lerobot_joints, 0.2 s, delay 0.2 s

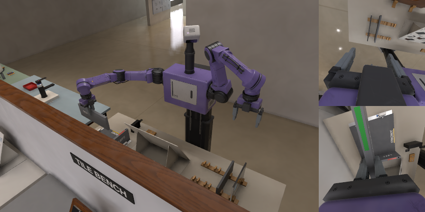R joints 90 65 106 75 37 132 55, 545 -471 319, 0 0 -100, -100 6 0, 20. L joints 170 -14 -52 101 48 -100 -23, 346 464 498, 0 0 -100, 0 -100 0, 94. Torso joints 802. Base. Camera 1217 648 1157, -65 -51 -56, -58 81 -6
{"right_j1.pos": 89.7, "right_j2.pos": 64.6, "right_j3.pos": 105.6, "right_j4.pos": 75.0, "right_j5.pos": 37.3, "right_j6.pos": 132.3, "right_j7.pos": 54.7, "right_grip.pos": 21, "left_j1.pos": 169.6, "left_j2.pos": -13.8, "left_j3.pos": -52.3, "left_j4.pos": 101.3, "left_j5.pos": 47.7, "left_j6.pos": -100.5, "left_j7.pos": -22.7, "left_grip.pos": 100, "t1.pos": 802.3, "forward.pos": 0.0, "left.pos": 0.0, "turn_left.pos": 0.0}

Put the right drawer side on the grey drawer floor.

{"right_j1.pos": 74.3, "right_j2.pos": 72.7, "right_j3.pos": 112.5, "right_j4.pos": 75.3, "right_j5.pos": 43.6, "right_j6.pos": 118.6, "right_j7.pos": 92.8, "right_grip.pos": 0, "left_j1.pos": 169.6, "left_j2.pos": -13.7, "left_j3.pos": -52.4, "left_j4.pos": 101.4, "left_j5.pos": 47.7, "left_j6.pos": -100.4, "left_j7.pos": -22.8, "left_grip.pos": 100, "t1.pos": 802.5, "forward.pos": 0.1, "left.pos": 0.0, "turn_left.pos": 0.0}
